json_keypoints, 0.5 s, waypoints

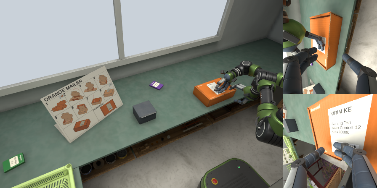R 513 18 897, 0 63 -78, 0 -78 -63, 23, tips 0 -22 145, 12 18 146, -12 18 146. L 409 -16 927, 71 0 -70, -70 0 -71, 65, tips 0 41 146, 12 -41 147, -12 -41 147. Base. Camera -58 877 1685, 66 -31 -68, -43 -90 0
{"right": {"points": [512.5, -57.3, 990.6, 512.9, 34.9, 910.8, 512.8, 1.3, 883.7], "thumb": [0.0, -22.3, 145.3], "index": [11.5, 17.6, 145.8], "middle": [-11.5, 18.4, 145.9]}, "left": {"points": [323.9, -16.1, 1011.3, 379.2, -15.6, 896.7, 439.1, -15.9, 957.1], "thumb": [0.0, 41.4, 145.9], "index": [11.5, -40.8, 146.6], "middle": [-11.5, -40.8, 146.7]}, "base": [0.0, 0.0, 0.000]}

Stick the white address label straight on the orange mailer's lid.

{"right": {"points": [513.1, -65.1, 1018.1, 512.8, 34.6, 944.5, 512.5, -13.3, 905.5], "thumb": [0.0, -22.5, 145.3], "index": [11.5, 38.4, 149.4], "middle": [-11.5, 34.7, 149.2]}, "left": {"points": [325.3, -15.4, 1010.8, 380.3, -14.9, 895.8, 440.7, -15.2, 956.8], "thumb": [0.0, 41.7, 145.9], "index": [11.5, -41.2, 146.6], "middle": [-11.5, -41.3, 146.7]}, "base": [0.0, 0.1, 0.000]}
